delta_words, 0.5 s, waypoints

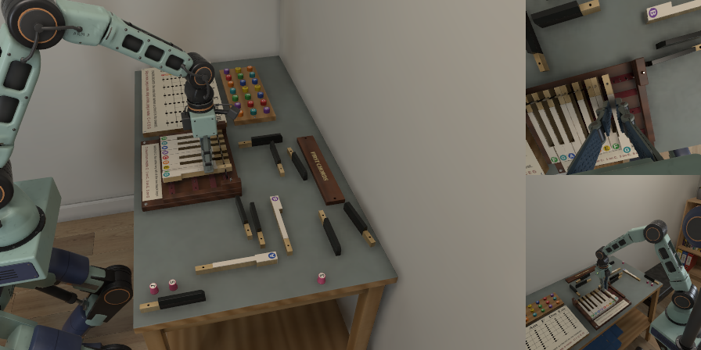R -159 770 931, 0 100 0, 22 0 -97, 12. Base. Camera 839, -1 66 75, 100 1 0

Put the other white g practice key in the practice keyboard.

R down 9 cw 1 close 12 B500500500
